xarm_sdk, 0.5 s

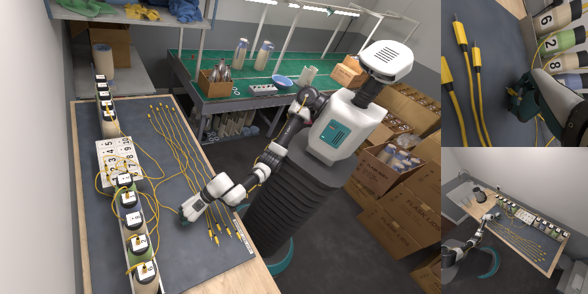R 632 -230 15, 8 -40 -91, 98 20 0, 1, tips 18 36 106, 18 59 107, 7 44 65, -10 42 58, -21 41 52. Base. Camera 984 55 870, -62 -39 -68, -68 71 21
arm.set_servo_cartesian([632.5, -230.3, 15.3, 179.9, 24.1, 101.6])
arm.set_gripper_position(7)
arm.move_thumb(18.0, 36.0, 105.8)
arm.move_index(18.4, 59.3, 107.1)
arm.move_middle(6.8, 44.2, 64.7)
arm.move_ring(-9.8, 42.1, 57.8)
arm.move_little(-21.3, 41.1, 52.2)
base.move(0.0, 0.0, 0.0)

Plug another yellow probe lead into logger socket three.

arm.set_servo_cartesian([632.9, -229.3, 10.3, 179.6, 20.0, 99.5])
arm.set_gripper_position(0)
arm.move_thumb(18.0, 37.6, 105.2)
arm.move_index(18.8, 56.9, 105.7)
arm.move_middle(6.8, 44.0, 64.7)
arm.move_ring(-9.9, 42.1, 58.2)
arm.move_little(-20.8, 40.4, 53.2)
